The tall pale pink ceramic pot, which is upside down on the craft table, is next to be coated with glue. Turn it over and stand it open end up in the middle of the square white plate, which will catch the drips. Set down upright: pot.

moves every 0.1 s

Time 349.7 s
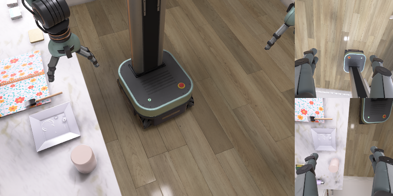C557 R443668385500600500588500548126t500425646i512574647m488574647e400575442 L630681433500600500412500452126t500575645i512426647m488426647e592630503

R500498502 L500499501
R500497501500502500500
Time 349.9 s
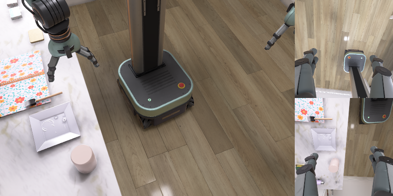C557 R443668385500600500588500548126t500425646i512574647m488574647e400575442 L630681433500600500412500452126t500575645i512426647m488426647e592630503

R499496499500506500500t500501500i500499500m500499500
R499494497501511501500
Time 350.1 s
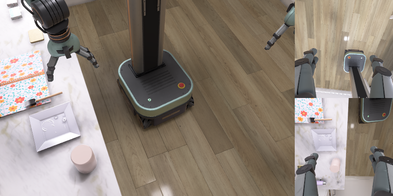C557 R443667384500600501591500543126t500426646i512573647m488573647e400576442 L630681433500600500412500452126t500575645i512426647m488426647e592630503

R500491494502516501500
R500490493502518501500
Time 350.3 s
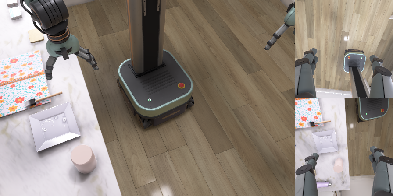C557 R443665382499600502595500531126t500426646i512573647m488573647e401580444 L630681433500600500412500452126t500575645i512426647m488426647e592630503

R499490492503519501500
R499491492503519501500t500501500
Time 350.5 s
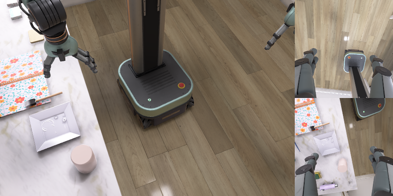C557 R443664381499600504598500521126t500426646i512572647m488572647e402585444 L630681433500600500412500452126t500575645i512426647m488426647e592630503

R499491491503519501500
R498491491503519500500t500503501i500498501m500498501
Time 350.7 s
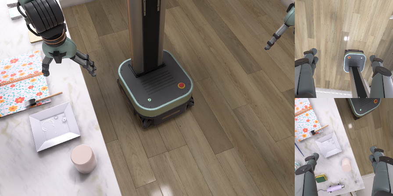C557 R443662378500600507600500504126t500427646i512572647m488572647e405589443 L630681433500600500412500452126t500575645i512426647m488426647e592630503

R498491491503519500500t500506502i500495501m500495501
R498491491503519500500t500501500i500499500m500499500
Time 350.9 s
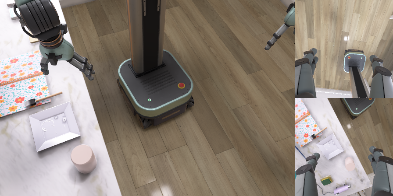C557 R442660376501600510600500490123t500430647i512570648m488570648e406592442 L630681433500600500412500452126t500575645i512426647m488426647e592630503

R499491491504519500500t500504501i500497501m500497501
R499491491504519499500t500499499i500501499m500501499
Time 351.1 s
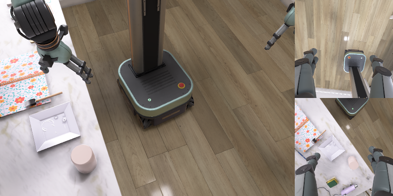C557 R442659374503599513597500477122t500431647i512570648m488570648e409595441 L630681433500600500412500452126t500575645i512426647m488426647e592630503

R499491490504519499500t500503501i500497501m500497501
R498491490504519499500t500499499i500501499m500501499
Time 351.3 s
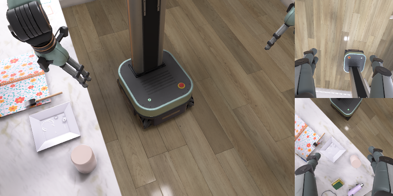C557 R442658372505599514594500467121t500431647i512569648m488569648e412597439 L630681433500600500412500452126t500575645i512426647m488426647e592630503

R498491490504519498500t500504501i500498501m500498501
R498492491504519498500t500499499i500501499m500501499
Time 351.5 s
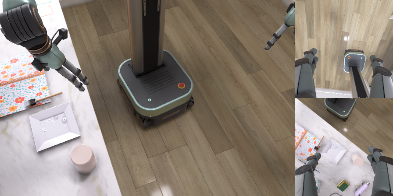C557 R442656370509598517589500454120t500432647i512569647m488569647e414598437 L630681433500600500412500452126t500575645i512426647m488426647e592630503

R498492490504518497500t500503501i500497501m500497501
R498492491504518497500t500499499i500501499m500501499
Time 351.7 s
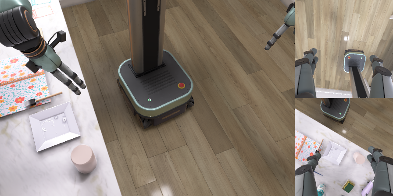C557 R441654366514597518580500440118t500433647i512568648m488568648e416598435 L630681433500600500412500452126t500575645i512426647m488426647e592630503

R498492490504519497500t500504501i500498501m500498501
R497492490504518496500t500499499i500501499m500501499
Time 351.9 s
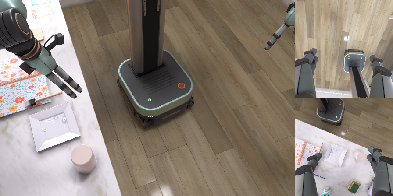C557 R441653364519596519571500430117t500434647i512568648m488568648e418598433 L630681433500600500412500452126t500575645i512426647m488426647e592630503

R497492490504518495500t500503500i500498500m500498500
R498493491504518495500t500498499i500501499m500501499
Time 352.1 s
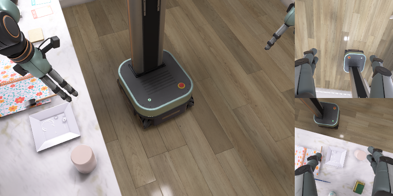C557 R440652362524595520564500423117t500434647i512567647m488567647e419598431 L630681433500600500412500452126t500575645i512426647m488426647e592630503

R498493491504518495500t500503500i500498500m500498500
R497493491503518494500t500499500i500501500m500501500
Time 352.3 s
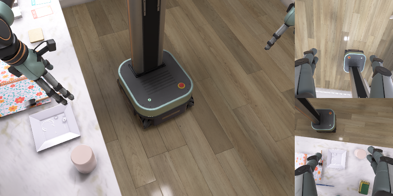C557 R440650359531593519550500414115t500435646i512567647m488567647e420597429 L630681433500600500412500452126t500575645i512426647m488426647e592630503

R497493491503518494500t500499499i500501499m500501499
R497493491503518493500t500500499i500499500m500499500
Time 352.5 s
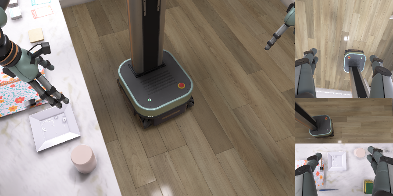C557 R439649357538591516539500408116t500434646i512567647m488567647e421596428 L630681433500600500412500452126t500575645i512426647m488426647e592630503

R498493491502517493500t500504501i500496501m500496501
R497493491502517492500t500501500i500499500m500499500
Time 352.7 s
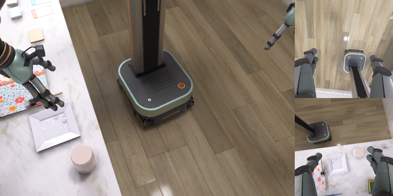C557 R439648355543589514530500405114t500435646i512566647m488566647e421595427 L630681433500600500412500452126t500575645i512426647m488426647e592630503

R497494491502517492500t500504501i500497501m500497501
R497494491501518491500t500499500i500501500m500501500
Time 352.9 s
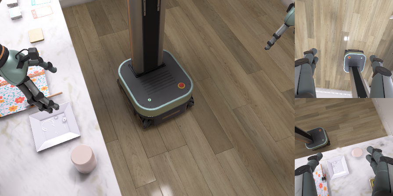C557 R438647352551585508515501401111t500437646i512565648m488565648e421594426 L630681433500600500412500452126t500575645i512426647m488426647e592630503

R498494491500517491500t500503500i500498500m500498500
R498494492500517491500t500498499i500501499m500501499
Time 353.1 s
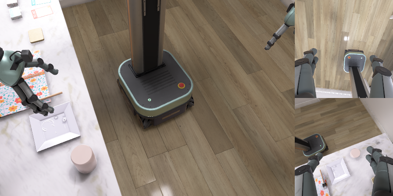C557 R438646350558582502503500400110t500438647i512564648m488564648e419593427 L630681433500600500412500452126t500575645i512426647m488426647e592630503

R498495492500517490500t500504500i500497500m500497500
R498495492499517490500t500499499i500501499m500501499
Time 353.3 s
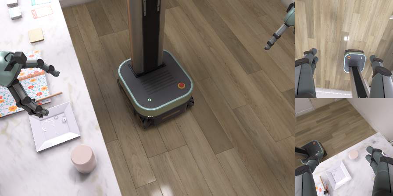C557 R438645347563577494490501401109t500438646i512564647m488564647e417592428 L630681433500600500412500452126t500575645i512426647m488426647e592630503

R499496493498516490500t500503500i500498500m500498500
R499495493497516490500t500497499i500502499m500502499
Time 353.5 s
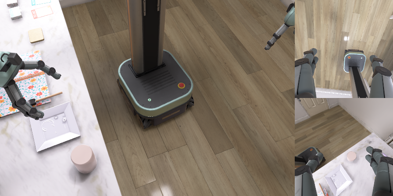C557 R437645346566574488481500402109t500438646i512564647m488564647e415592431 L630681433500600500412500452126t500575645i512426647m488426647e592630503

R499495493497516489500t500502500i500498500m500498500
R499496493496516489500t500498500i500501500m500501500
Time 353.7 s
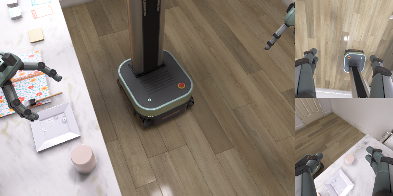C557 R437644343571567476467501405108t500438646i512563647m488563647e412591434 L630681433500600500412500452126t500575645i512426647m488426647e592630503

R500497493495515489500i500499500m500499500
R500496494494515489500
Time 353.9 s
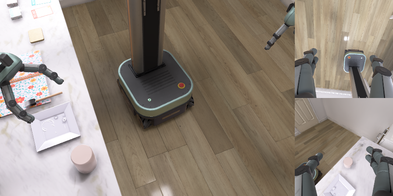C557 R437643341572560466457500409110t500437646i512564647m488563647e409590437 L630681433500600500412500452126t500575645i512426647m488426647e592630503

R500496494494515488500
R501496495494513490500
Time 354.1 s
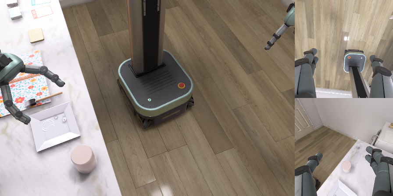C557 R437643339573553456448501415109t500437646i512563647m488563647e406588440 L630681433500600500412500452126t500575645i512426647m488426647e592630503

R501497496495510492500
R501498499497505496500
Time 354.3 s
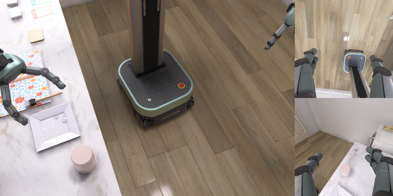C557 R437642338572548450443500418109t500437646i512563647m488563647e404587442 L630681433500600500412500452126t500575645i512426647m488426647e592630503

R501499501498502498500
hold
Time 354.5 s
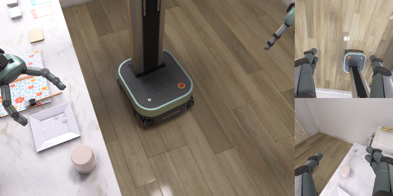C557 R437642338572547449442500418109t500437646i512563647m488563647e404587442 L630681433500600500412500452126t500575645i512426647m488426647e592630503

R501498502
hold
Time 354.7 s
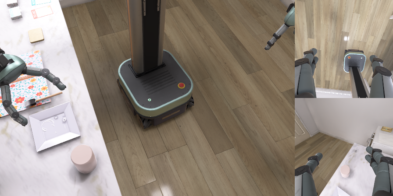C557 R437642338572547449442500418109t500437646i512563647m488563647e404588442 L630681433500600500412500452126t500575645i512426647m488426647e592630503

hold
hold
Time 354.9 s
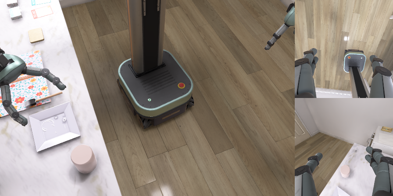C557 R437642338572547449442500418109t500437646i512563647m488563647e404588442 L630681433500600500412500452126t500575645i512426647m488426647e592630503

R501497504
hold
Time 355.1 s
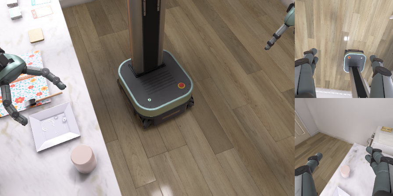C557 R437642338572547449442500418109t500437646i512563647m488563647e404587442 L630681433500600500412500452126t500575645i512426647m488426647e592630503

R501497504
hold
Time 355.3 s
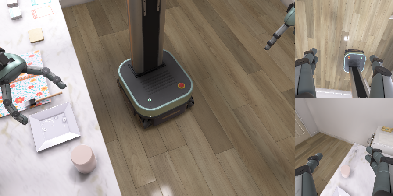C557 R437642338572547449442500418109t500437646i512563647m488563647e403586443 L630681433500600500412500452126t500575645i512426647m488426647e592630503

hold
hold
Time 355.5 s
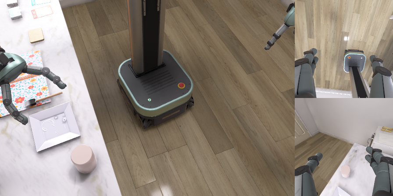C557 R437642338572547449442500418109t500437646i512563647m488563647e403586443 L630681433500600500412500452126t500575645i512426647m488426647e592630503

R500499502 L501501502
R500502502e501505500 L501504502e500504499
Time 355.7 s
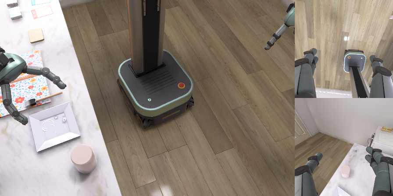C557 R437642338572547449442500418109t500437646i512563647m488563647e403586443 L630681433500600500412500452126t500575645i512426647m488426647e592630503

R501507502e500510500 L500509502e500509499
R501513502e500515500 L500513501e500515499
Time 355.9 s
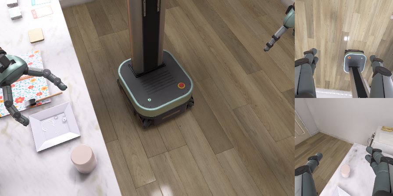C557 R437644338572547449442500418109t500437646i512563647m488563647e403588443 L630684433500600500412500452126t500575645i512426647m488426647e592632503

R500517502e501520500 L500517501e500519499
R500522502e502525500 L500522501e500521499
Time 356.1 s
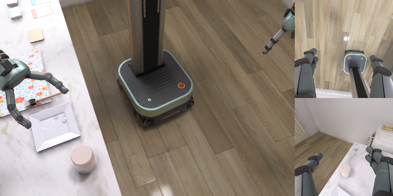C557 R437649338572547449442500418109t500437646i512563647m488563647e403592443 L630688433500600500412500452126t500575645i512426647m488426647e592635503

R500525502e504529499 L500527501e500521499
R501524502e503528499 L501525501e500520499
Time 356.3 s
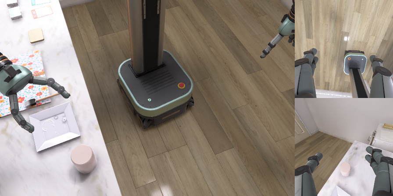C557 R437655338572547449442500418109t500437646i512563647m488563647e404598443 L630694433500600500412500452126t500575645i512426647m488426647e592640503

R501521502e502525500 L501522502e500521499
R501519502e501522499 L501520502e500521499
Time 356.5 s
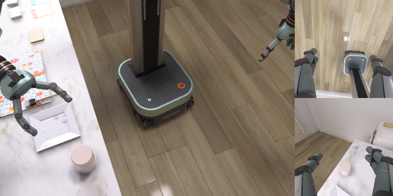C557 R437659338572547449442500418109t500437646i512563647m488563647e404603443 L630698433500600500412500452126t500575645i512426647m488426647e592644503

R500519502e501522499 L500520501e500521499
R500520502e501523500 L500521501e500521499
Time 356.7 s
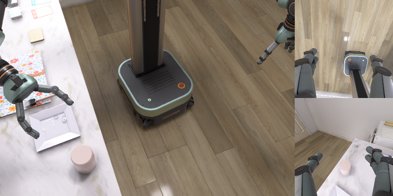C557 R437664338572547449442500418109t500437646i512563647m488563647e404607443 L630703433500600500412500452126t500575645i512426647m488426647e592649503

R500520502e500522500 L500520501e500522499
R501520502e500523500 L500521501e500522499
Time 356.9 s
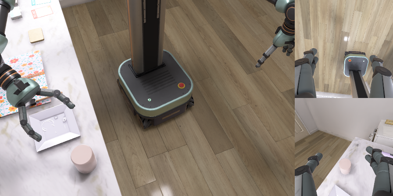C557 R437668338572547449442500418109t500437646i512563647m488563647e404612443 L630707433500600500412500452126t500575645i512426647m488426647e592654503

R501520502e501523500 L500521501e500521499
R501519502e501522500 L500521501e500520499
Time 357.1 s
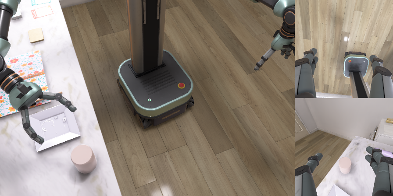C557 R437673338572547449442500418109t500437646i512563647m488563647e404616443 L630712433500600500412500452126t500575645i512426647m488426647e592658503

R500519502e500522500 L500520502e500521499
R500519502e500522499 L500520502e500522499
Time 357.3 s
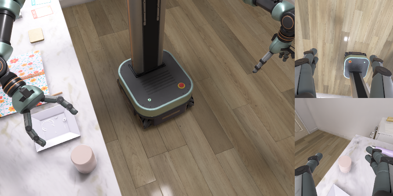C557 R437676338572547449442500418109t500437646i512563647m488563647e404621443 L630715433500600500412500452126t500575645i512426647m488426647e592662503

R500521502e501524500 L501521501e500522499
R501521502e501524500 L501522501e501522499
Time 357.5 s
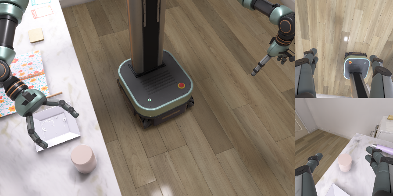C557 R437682338572547449442500418109t500437646i512563647m488563647e404626443 L630721433500600500412500452126t500575645i512426647m488426647e592667503

R501520502e501523500 L501521501e500521499
R501520502e500522500 L500521501e500521499
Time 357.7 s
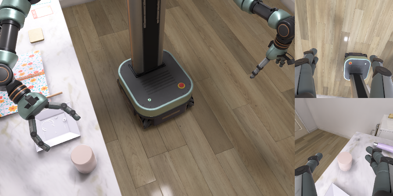C557 R437687338572547449442500418109t500437646i512563647m488563647e404630443 L630726433500600500412500452126t500575645i512426647m488426647e592672503

R500520502e501523500 L500521501e500521499
R500519502e501522499 L500520501e500521499
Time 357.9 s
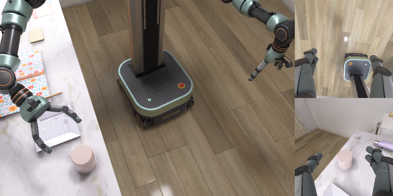C557 R437691338572547449442500418109t500437646i512563647m488563647e404634443 L630730433500600500412500452126t500575645i512426647m488426647e592676503

R500520502e501523499 L500521501e500522500
R501520502e501523500 L500521501e500522500
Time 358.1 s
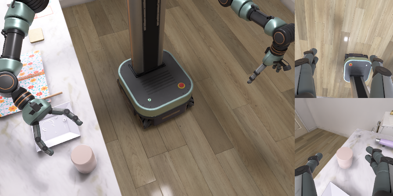C557 R437696338572547449442500418109t500437646i512563647m488563647e404639443 L630735433500600500412500452126t500575645i512426647m488426647e592681503

R501519502e501522500 L500520501e500521499
R500517502e499519500 L500518501e500521499
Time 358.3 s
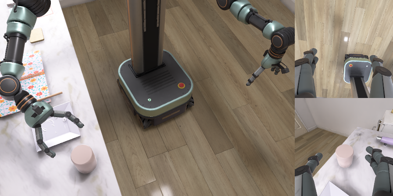C557 R437700338572547449442500418109t500437646i512563647m488563647e404643443 L630739433500600500412500452126t500575645i512426647m488426647e592685503

R500513502e497514499 L500514501e501521499
R500507501e498509499 L501507501e501513499
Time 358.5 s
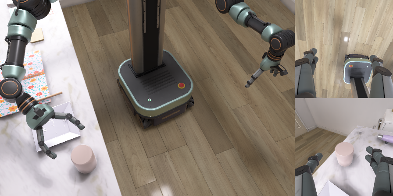C557 R437703338572547449442500418109t500437646i512563647m488563647e404646443 L630742433500600500412500452126t500575645i512426647m488426647e592690503

L501503501
hold
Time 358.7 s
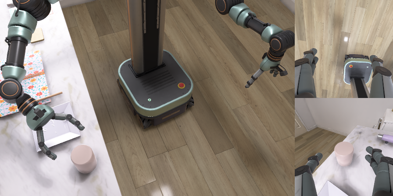C557 R437703338572547449442500418109t500437646i512563647m488563647e403647442 L630742433500600500412500452126t500575645i512426647m488426647e592691503

R501499503
hold
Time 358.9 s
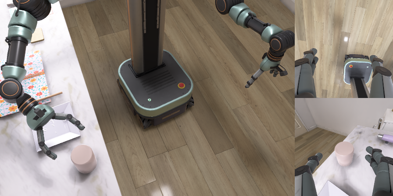C557 R437703338572547449442500418109t500437646i512563647m488563647e403647443 L630742433500600500412500452126t500575645i512426647m488426647e592691503

hold
R503506499t500499500
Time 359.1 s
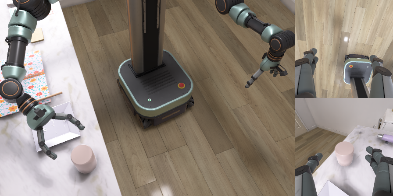C557 R437703338572547449442500418109t500437646i512563647m488563647e403647443 L630742433500600500412500452126t500575645i512426647m488426647e592691503

R506514496t500504500i500496500m500496500
R512525492t500503500i500498500m500498500
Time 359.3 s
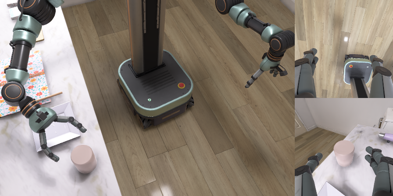C557 R439707337572547449442500418107t500438646i512561647m488561647e406652442 L630742433500600500412500452126t500575645i512426647m488426647e592691503

R516532488t500511501i500493501m500493501
R519532487t500503500i500496500m500496500
